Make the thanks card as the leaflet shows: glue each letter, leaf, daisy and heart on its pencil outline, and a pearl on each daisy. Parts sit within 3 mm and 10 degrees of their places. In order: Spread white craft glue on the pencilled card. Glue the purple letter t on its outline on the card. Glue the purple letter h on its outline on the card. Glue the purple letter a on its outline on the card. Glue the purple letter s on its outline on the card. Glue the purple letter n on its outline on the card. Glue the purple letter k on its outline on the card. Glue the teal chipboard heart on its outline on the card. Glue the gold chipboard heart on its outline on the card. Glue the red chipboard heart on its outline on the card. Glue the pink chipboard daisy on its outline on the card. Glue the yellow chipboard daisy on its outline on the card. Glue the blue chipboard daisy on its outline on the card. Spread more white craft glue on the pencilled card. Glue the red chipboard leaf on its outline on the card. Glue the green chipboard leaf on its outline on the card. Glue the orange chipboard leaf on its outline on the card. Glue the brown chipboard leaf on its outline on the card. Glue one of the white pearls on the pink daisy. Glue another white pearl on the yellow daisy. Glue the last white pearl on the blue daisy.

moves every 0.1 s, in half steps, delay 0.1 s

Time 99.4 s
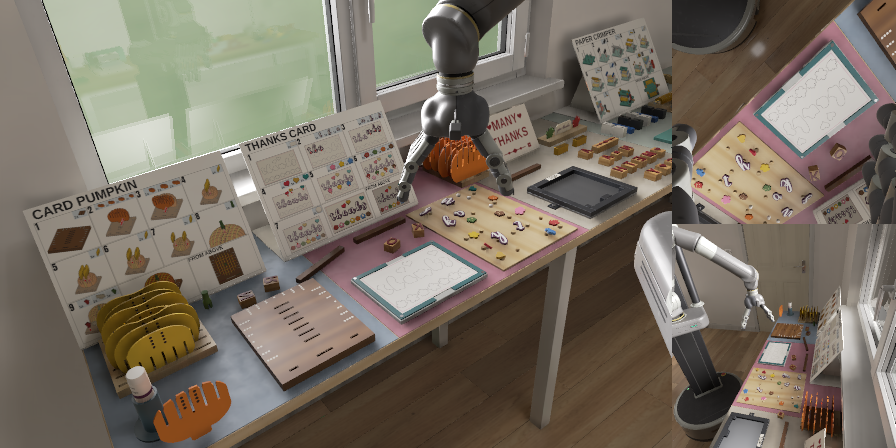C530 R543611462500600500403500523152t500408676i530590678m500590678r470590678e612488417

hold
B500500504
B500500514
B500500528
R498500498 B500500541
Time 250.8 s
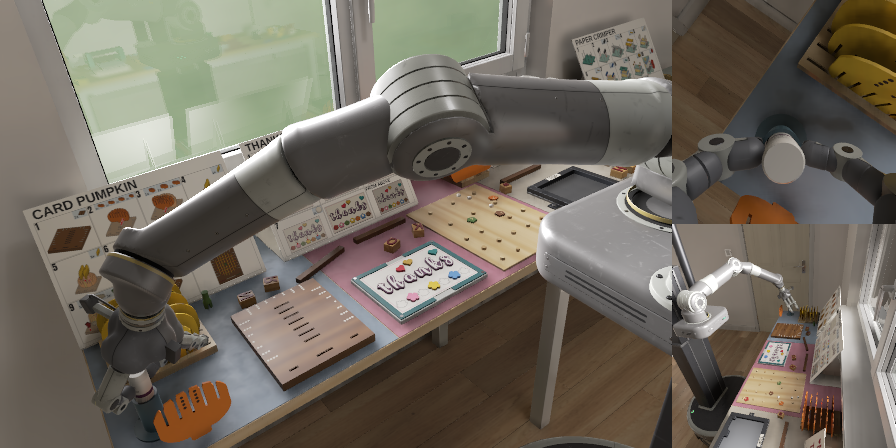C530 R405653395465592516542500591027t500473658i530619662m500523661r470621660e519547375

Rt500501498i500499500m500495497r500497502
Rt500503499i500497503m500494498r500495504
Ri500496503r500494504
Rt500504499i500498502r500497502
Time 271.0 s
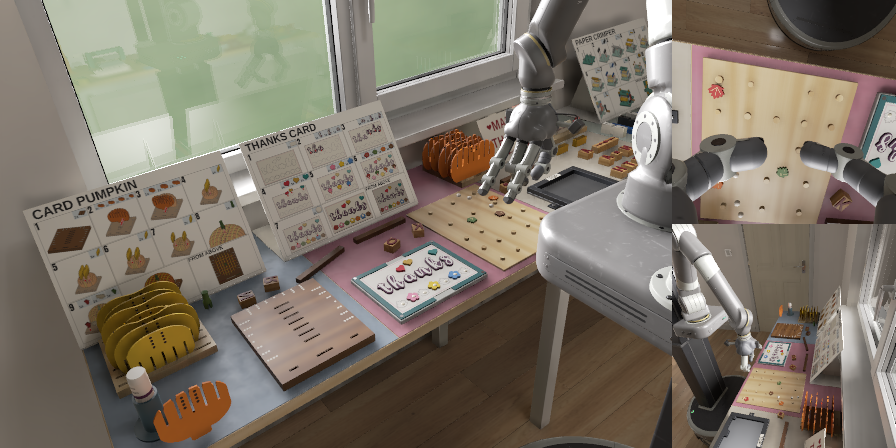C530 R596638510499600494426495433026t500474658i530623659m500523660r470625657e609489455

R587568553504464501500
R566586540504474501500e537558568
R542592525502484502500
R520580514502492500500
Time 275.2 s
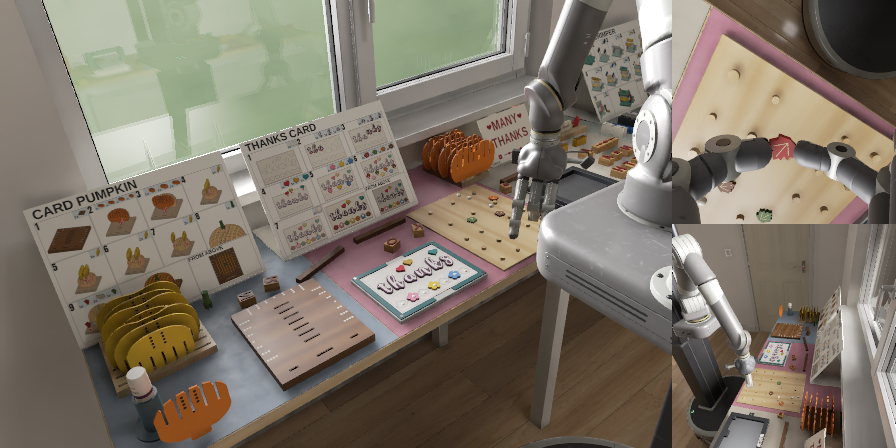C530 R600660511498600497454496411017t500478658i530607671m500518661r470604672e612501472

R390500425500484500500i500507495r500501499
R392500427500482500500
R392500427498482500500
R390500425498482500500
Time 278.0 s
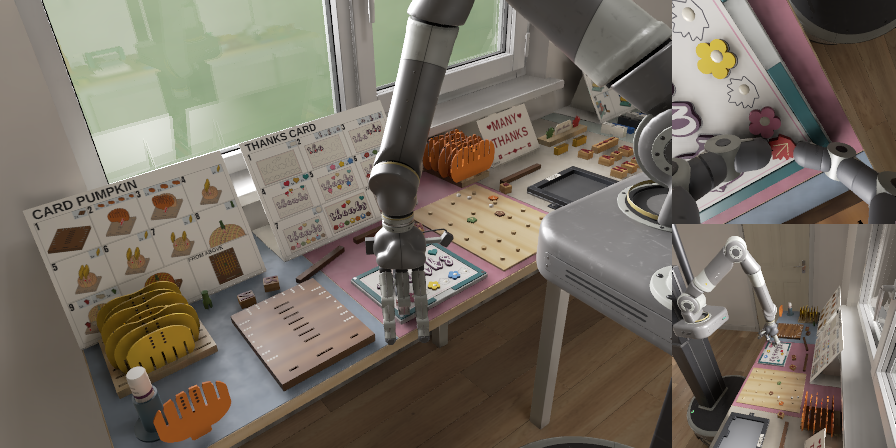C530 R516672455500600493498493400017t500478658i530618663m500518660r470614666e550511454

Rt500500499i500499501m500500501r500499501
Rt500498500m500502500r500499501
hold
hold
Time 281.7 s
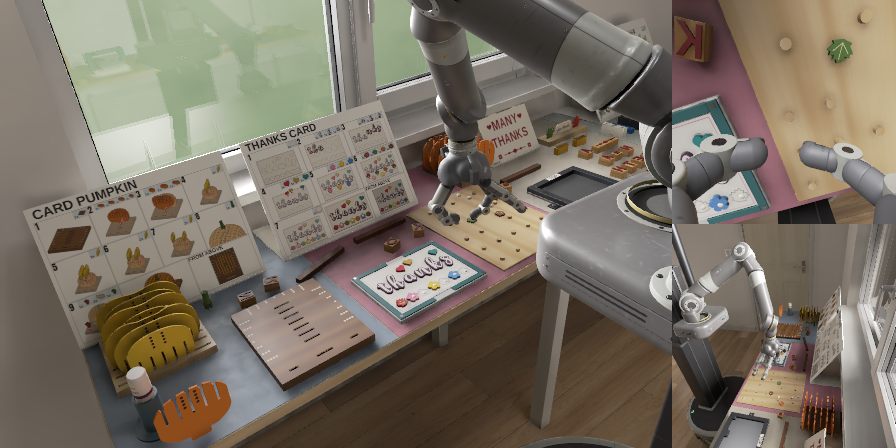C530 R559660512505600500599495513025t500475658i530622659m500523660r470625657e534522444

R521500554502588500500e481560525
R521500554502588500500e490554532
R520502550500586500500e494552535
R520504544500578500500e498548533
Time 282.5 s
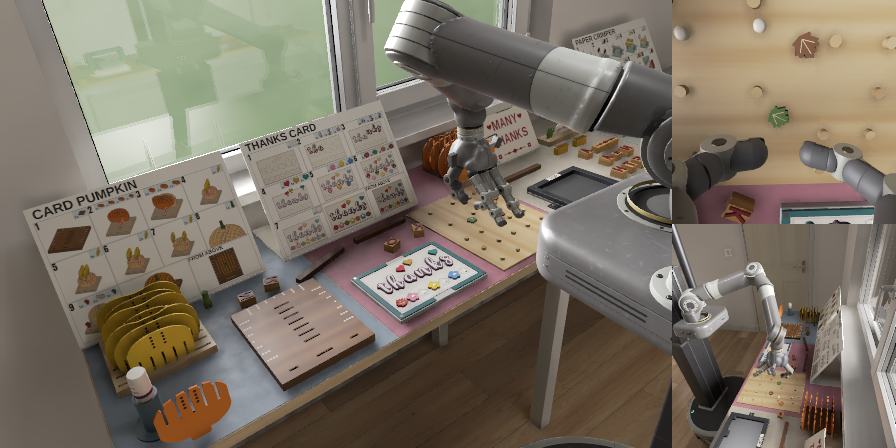C530 R567663532502600495551495414025t500475658i530622659m500523660r470625657e530546457

R500502500500500500500
hold
hold
R500510500
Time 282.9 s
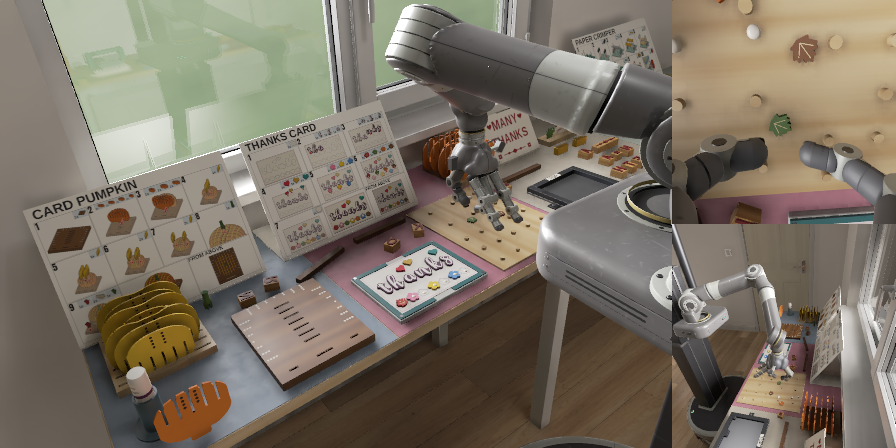C530 R568665532502600495547495412025t500475658i530622659m500523660r470625657e530547458

R500522500502500498500
R500532502
R500536500
R502528500
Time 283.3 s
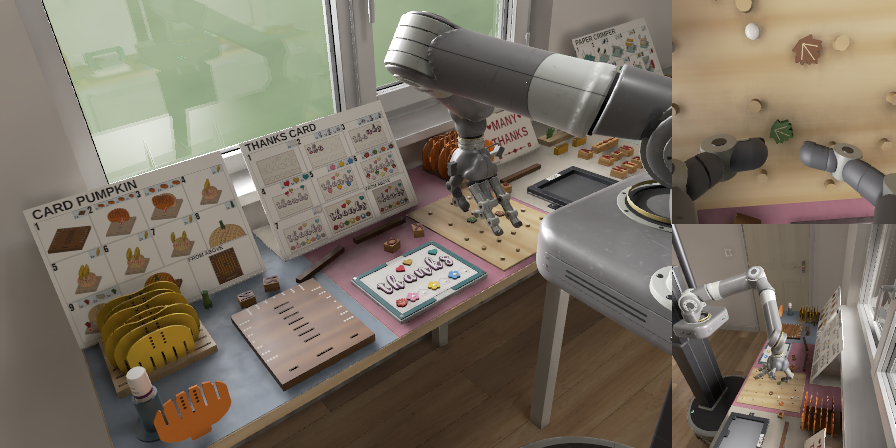C530 R568669532503600496547495412025t500475658i530622659m500523660r470625657e529550458

R502518500
R500508500
hold
hold
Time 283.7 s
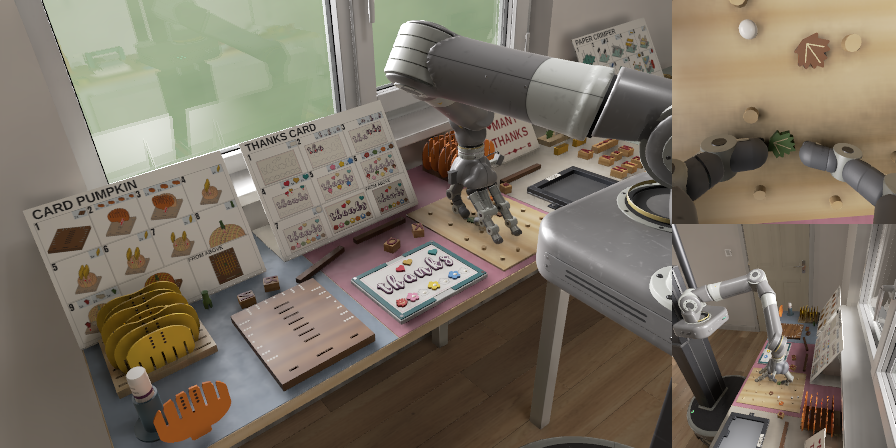C530 R568674532503600496547495412025t500475658i530622659m500523660r470625657e529553459

Rt500505500i500503498m500495500
hold
R500500500m500495500
Rt500504500m500495500
Rt500499500m500499500
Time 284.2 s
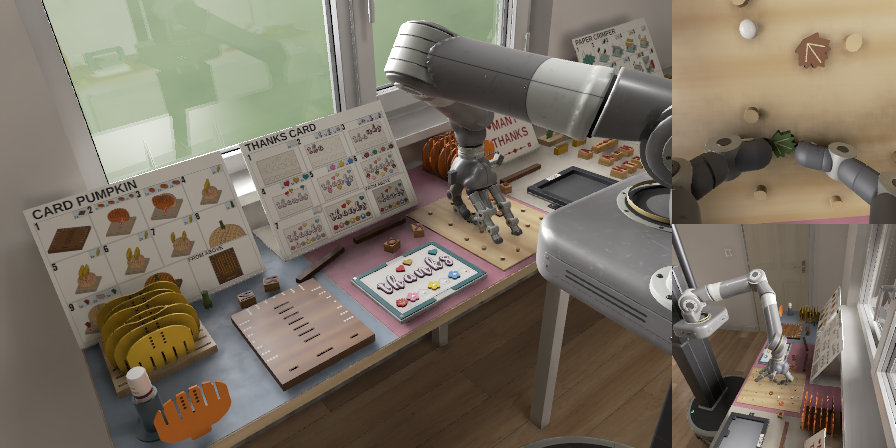C530 R568674532503600496547495412017t500479658i530624658m500519660r470625657e529553459

Rt500500499i500499501m500497498r500498502
Rt500501498i500493506m500495497r500493506
hold
Rt500503499i500492506m500495498r500493506
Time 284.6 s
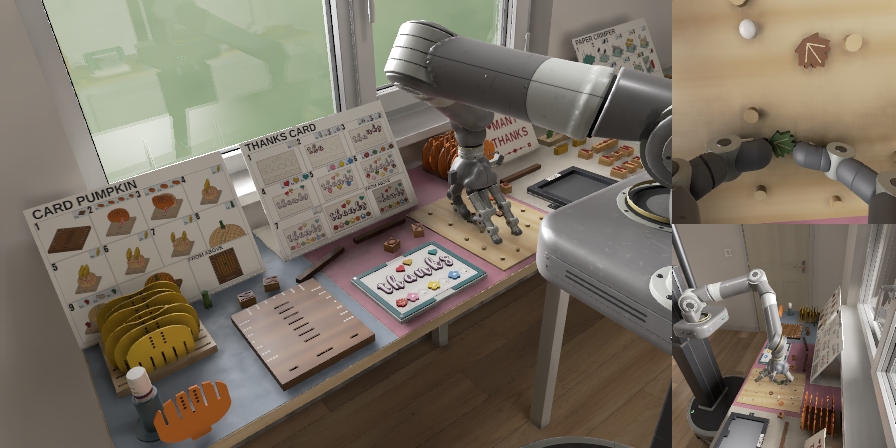C530 R568674532503600496547495412016t500478658i530621660m500517660r470622660e529553459

Ri500492506r500492506
Ri500492506r500492506
Ri500492505r500492505
Ri500492505r500493505
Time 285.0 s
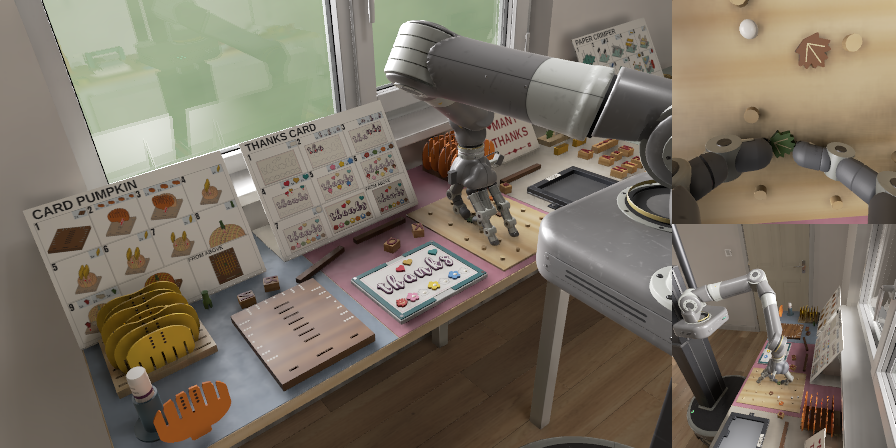C530 R568674532503600496547495412016t500478658i530613666m500517660r470613667e529553459

R500492500i500492505r500494504
R500478502i500492505r500494504
R498458496500490500500i500493504m500496499r500498501
R490438483500472500500t500502499i500497502m500497499
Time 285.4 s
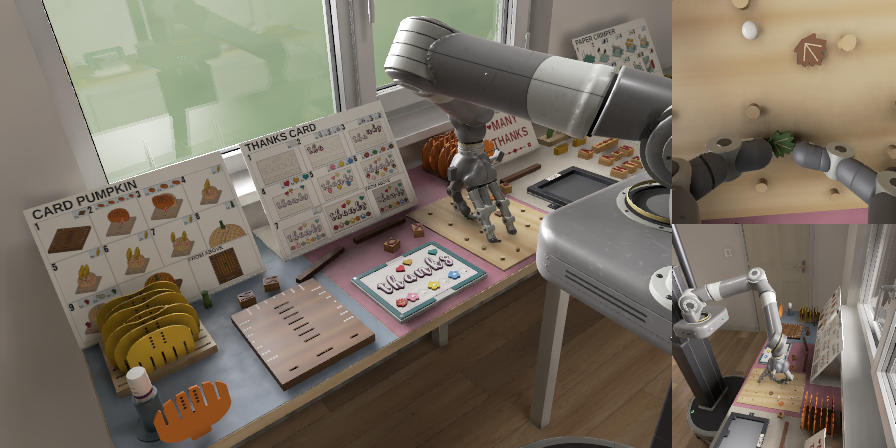C530 R568670532503600496548495412016t500478658i530605671m500517660r470606671e529552459

R480440466500450500500i500502499
R472462451500428500500i500504498
R467484444500414500500t500503499i500503498m500496498
R466496440498410500500i500501499r500499500e503448457
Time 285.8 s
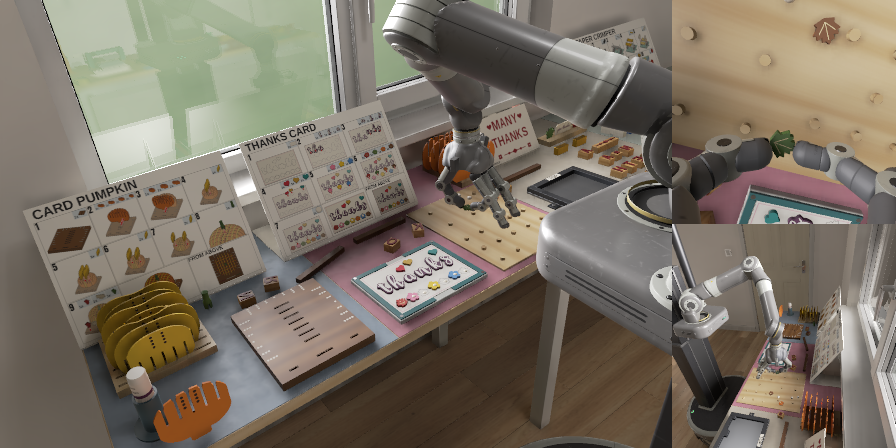C530 R563660524504600498581496441016t500478658i530606671m500517660r470607670e529538451

R466500440498410498500i500499500
R466500440500410498500
R464498438500410500500
R466500438498410500500
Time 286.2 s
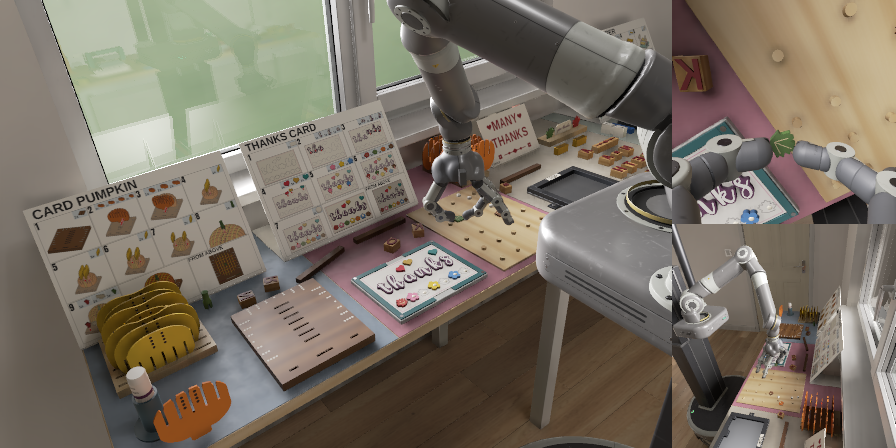C530 R555660511505600501600495508016t500478658i530605671m500517660r470606671e531526441

R466500440498410500500
R466500442498410500500
R466500440498410500500
R466500440500410500500
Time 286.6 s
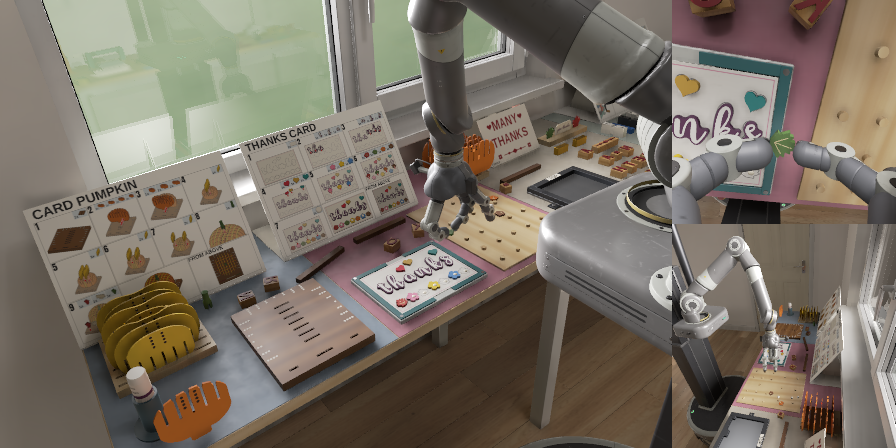C530 R547660497503600503571496571016t500478658i530605671m500517660r470606670e537514436

R466500440500410500500e529462488
R466498440498410500500e527468492
R466500440498410500500
R466500442498410500500
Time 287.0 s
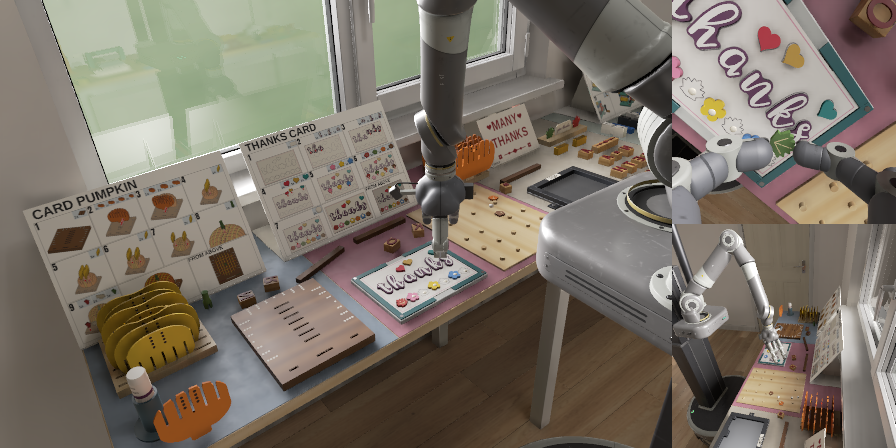C530 R539660484500600505508495600016t500478658i530605671m500517660r470606670e543505434

R466500442498410500500
R466500440498410500500
R469510444500416500500
R474530453500428500500
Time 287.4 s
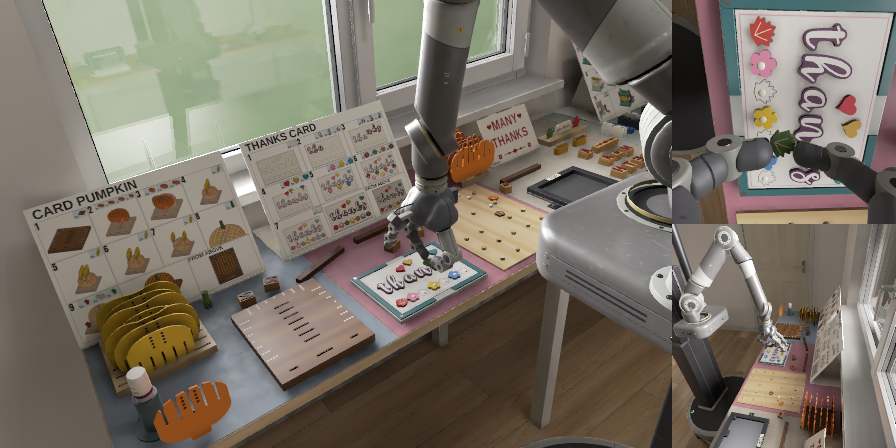C530 R532660471498600503442496581016t500478658i530605671m500517660r470606670e549500434

R482542466498448500500
R490544483498474502500
R497532494
R500514500
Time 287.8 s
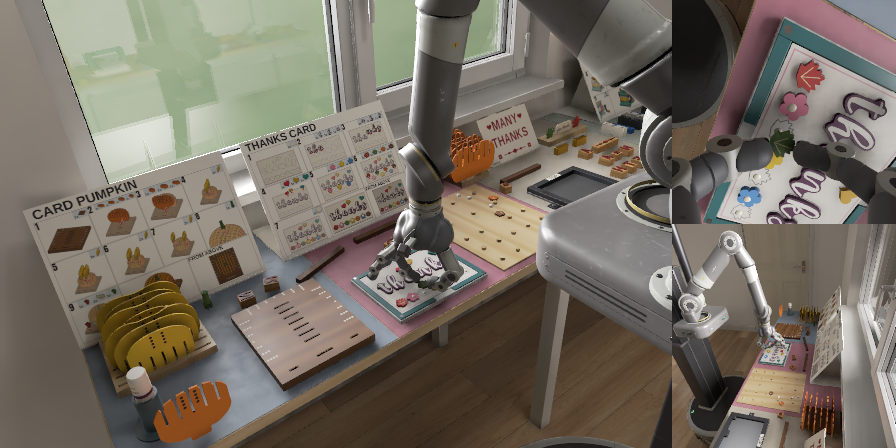C530 R528668465497600502419496558016t500478658i530605671m500517660r470606670e547504440

hold
R500500500500500500500
hold
hold
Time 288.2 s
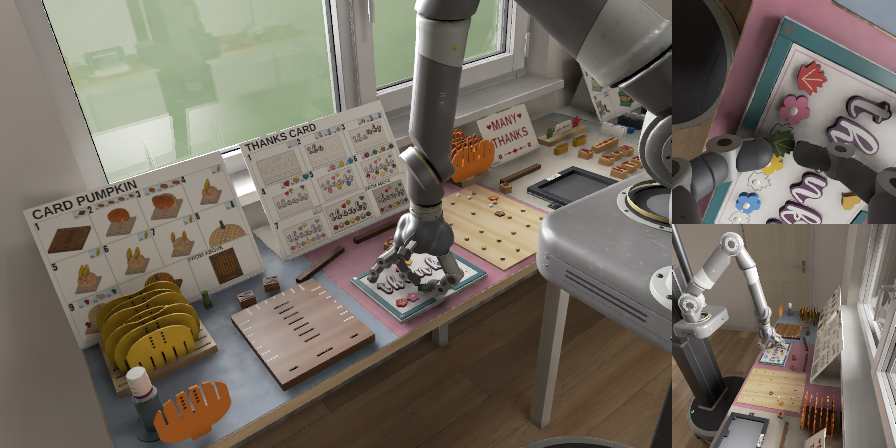C530 R528670465496600502418496558016t500478658i530605671m500517660r470606670e547506442

R500504500t500502499i500501500m500496499
R500510498i500502499m500497499r500502499
R500512498502500500500i500504498r500504498
R500510500i500504497r500505497
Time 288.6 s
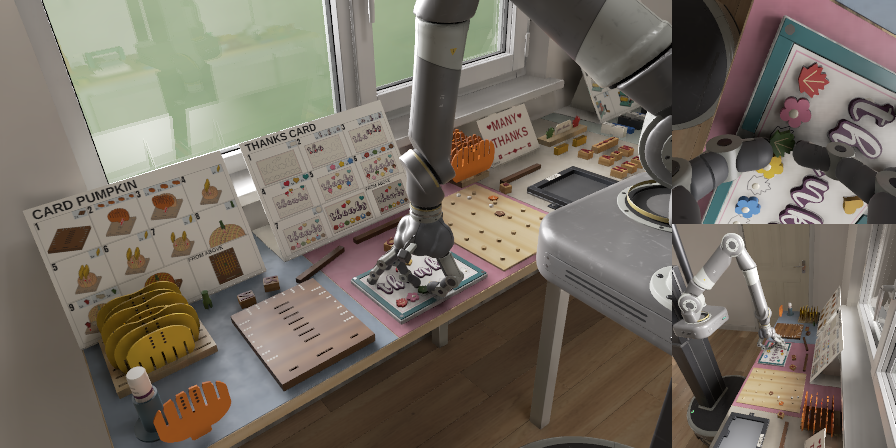C530 R528671465496600502419496558016t500478658i530606670m500517661r470606670e547507443

R500506500i500505497r500505497
Ri500504497r500504497
Ri500504497m500498499r500504498
Rt500501499i500503498r500503498
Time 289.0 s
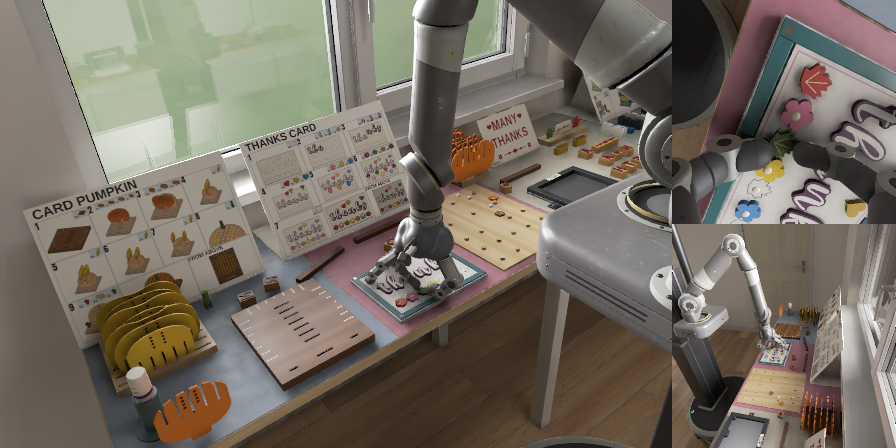C530 R528672465496600503419495558016t500478658i530612667m500517660r470612667e546507443

Ri500502499r500501499
Rt500501500i500499501m500499500r500497501
Rt500499500m500501500r500498501
Rt500498500m500503500r500502498
